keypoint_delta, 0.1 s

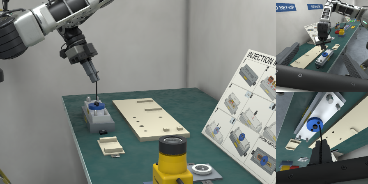R -149 320 1506, 45 86 -22, 44 0 90, 3. L -411 152 1713, 75 7 -65, -63 35 -69, 110. Base. Camera 471, 0 24 97, 100 0 0

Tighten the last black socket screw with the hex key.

R499506501500502504496502496 L500500500 B500500500
